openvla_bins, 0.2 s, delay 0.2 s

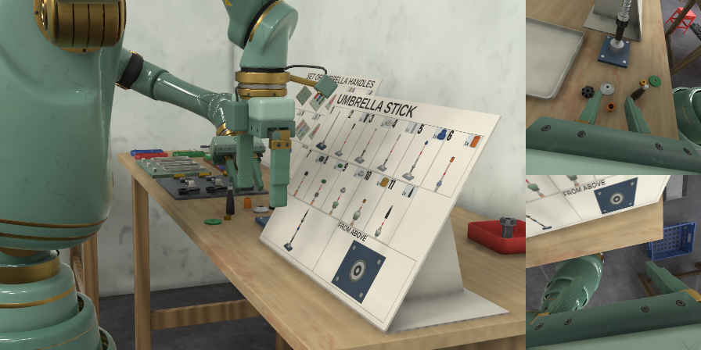R -3 16 900, -1 98 19, 36 19 -91, 110. L -32 22 1446, 26 80 -54, -93 6 -36, 41. Base. Camera 353, 1 -98 -19

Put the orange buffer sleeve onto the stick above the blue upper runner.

128 128 128 128 128 128 255 128 128 128 128 128 128 94 128 128 128
